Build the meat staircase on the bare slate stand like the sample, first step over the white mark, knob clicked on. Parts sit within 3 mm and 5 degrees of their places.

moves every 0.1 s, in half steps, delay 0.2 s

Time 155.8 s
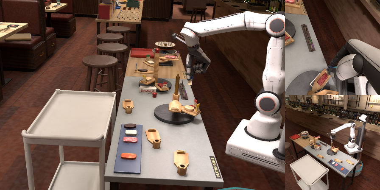C523 R574644664483598493572517568000t521556676i523575678m509564589r486560579l469559572e656554594

R462492398488470499500
R456496403486468500500
R449500408486466500500
R444508419487464498500
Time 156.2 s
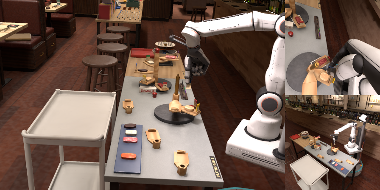C523 R568642643486598484557521579000t521556676i523575678m509564589r486560579l469559572e659554593

R440516429487464498500
R442532450488468499500
R450550470488474499500
R466552486493484500500
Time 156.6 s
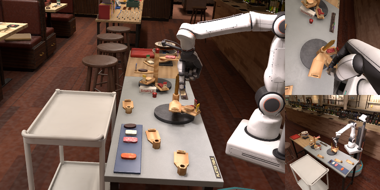C523 R557644624494596473535527590000t521556676i523575678m509564589r486560579l469559572e655554594

R482544497496492502500
R494526501
hold
hold
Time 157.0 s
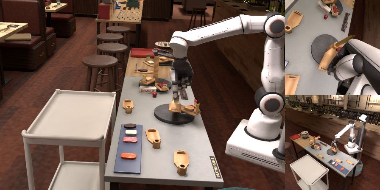C523 R550655619500595468522531592000t521556676i523575678m509564589r486560579l469559572e646555595

hold
hold
R500500503t504520493i503481493r499501500
R501500506
hold
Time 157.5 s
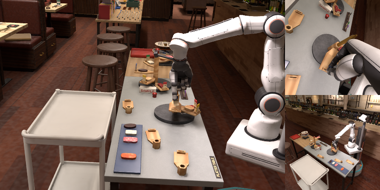C523 R550656619499595468522532592000t521556676i523575678m509564589r486560579l469559572e646555595

hold
hold
R503500500
R501504498503500500500
R500506500504502501500
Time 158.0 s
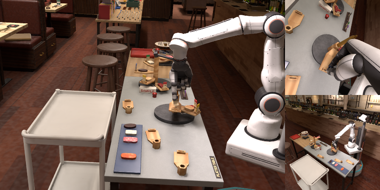C523 R549656620499595468522532592000t521556676i523575679m509564589r485561579l469559572e646555595

R500508500506502502500
R502508501504502501500
R502506501
R503506500502500501500
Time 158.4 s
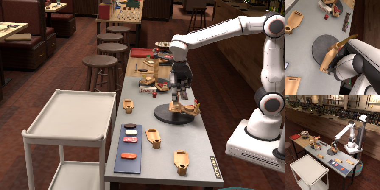C523 R549657620498595470523529593000t521556676i523575679m509564589r485561579l469559572e646555594

R503506500
R503504500
R502498501
hold
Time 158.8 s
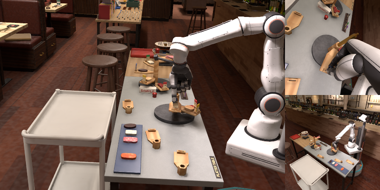C523 R549659620497596472523528593000t521556676i523575679m509564589r485561579l469559572e646555594

hold
hold
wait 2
R503500500
R502500497507502497500
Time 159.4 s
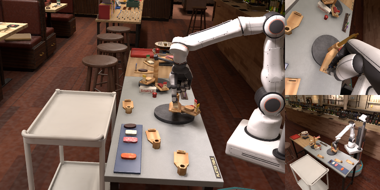C523 R549659620497596472523528593000t521556676i523575679m509564589r485561579l469559572e646555594

R501500496514502498500
R498500496516500499500
R496500495516498499500
R496500492519496497500
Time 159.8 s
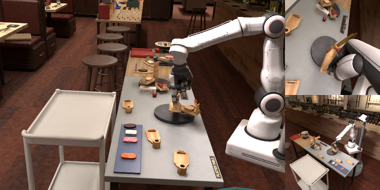C523 R549659620498598480524520595000t521556676i523575679m509564589r485561579l469559572e645555594

R496500488521496498500
R500502486523496502500
R505504486524496507500
R502498501500500500500
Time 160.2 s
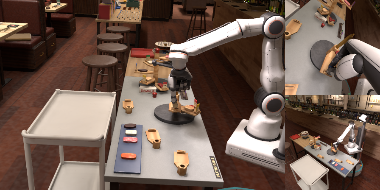C523 R548658618500600493522507597000t521557676i523576679m509564589r485561579l469559572e643556593

hold
hold
hold
hold
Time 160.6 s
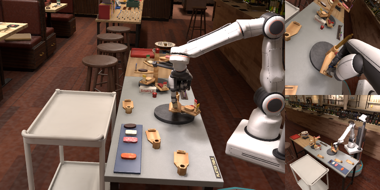C523 R548658618500600496522504598000t521557676i523576679m509564589r485561579l469559572e643556592

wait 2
R502494501
R502488501497500500500
R504488505490504500500
R505492511483506503500
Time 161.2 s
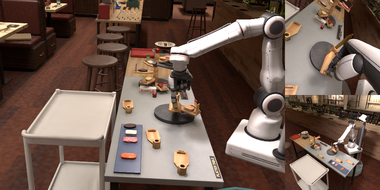C523 R548658618499600496522504598000t521557676i523576679m509564589r485561579l469559572e643556592

R505496511483506503500
R506496509486506502500
R504496505
R500496503497500500500
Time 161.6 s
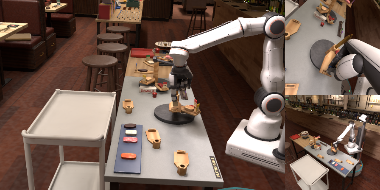C523 R549656619498599485525516595000t521557676i523576679m509564589r485561579l469559572e645555593

hold
R502500501
Rt505519493
hold
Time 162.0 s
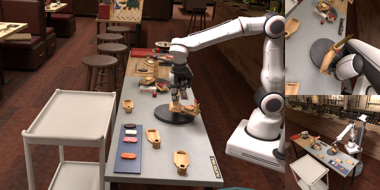C523 R549656619497598482526518595000t521557676i523576679m509564589r485561579l469559572e645555593

R502500501
R502506501502502501500
R504510501
R504508501503500500500
R504506501
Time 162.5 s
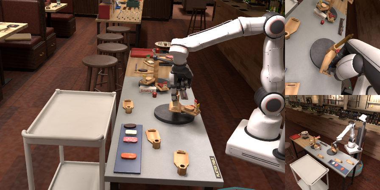C523 R549657620497598483526517595000t522557676i523576679m509564589r485561579l469559572e645555593

R503508500
R503506500
R502502501
hold
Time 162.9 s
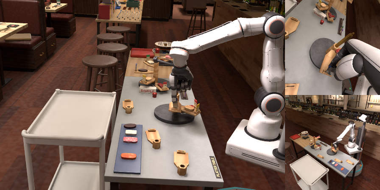C523 R549659619497599484526516595000t522557676i523576679m509564589r485561579l469559572e644555593

hold
hold
R503498502
R502498504
R500498503504498501500
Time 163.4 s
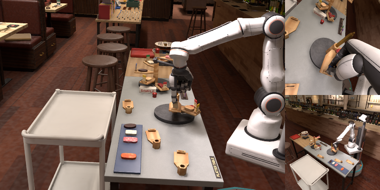C523 R549659620497599484526516595000t522557676i523576679m509564589r485561579l469559572e644555593

R497498498511496498500
R497498490518496498500
R495498487523496499500
R499498484523496502500
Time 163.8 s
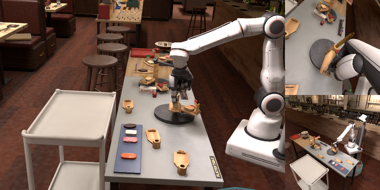C523 R549659620498599489525511596000t522557676i523576679m509564589r485561579l469559572e643556593

R502500487524496504500
R509502487522496510500
R514504488520496517500
R516504491514496522500
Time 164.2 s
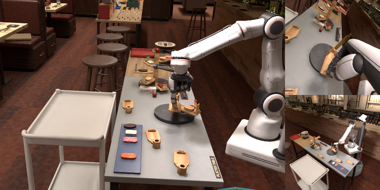C523 R548659617496600507522494597000t522557676i523576679m509564589r485561579l469559572e643556591

R517504497507498522500
R514506500502498518500
R510506500499498512500
R506504502
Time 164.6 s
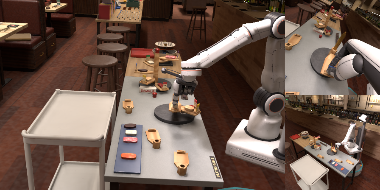C523 R550660616482597516521488597000t522557676i523576679m509564589r485561579l469559572e649555591

R503502502
R502502501
R502502501
hold
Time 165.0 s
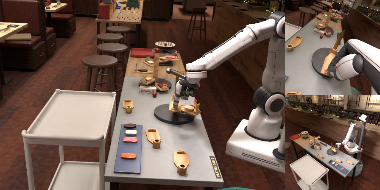C523 R551661616476596516521489597000t522557676i523576679m509564589r485561579l469559572e652555592

hold
Rt502510497i502488496
R502502501t500501500i500499500
Rt500499500i500501500
Rt500499500i500501500
Rt500498499i500501499
Rt500498500i499502500
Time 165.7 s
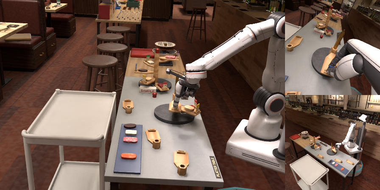C523 R551661616477596516521489597000t522555677i523577679m509564589r485561579l469559572e652555591

Rt500491500i499510499m500500503r500498503l500499502
Ri499509499m500498509r500497509l501497508
Rt500495500i499506499m500499506r500499507l501498505
Rt500500501i500501500m499499509r500499504l502497505
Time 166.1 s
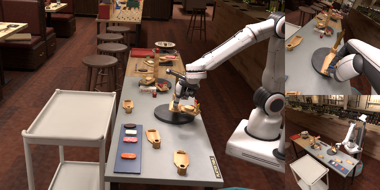C523 R551661616477596516521489597000t521552676i523580679m510564590r485560580l469559572e652555591

Rt500501500m499499507r500500503l501498504
Rt500501500m499499507l501498504
Rm500500503r500500503
R502498504m500500502r500500503l501500502
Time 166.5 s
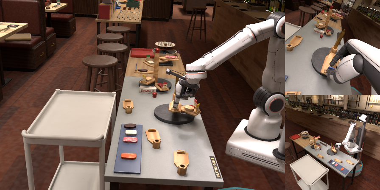C523 R551661616477596516521489597005t521547677i522586678m509562601r486558588l470555580e652555591

R503498507r500500503
R503498510m500500501l500501502
Rr500499502
R502498504
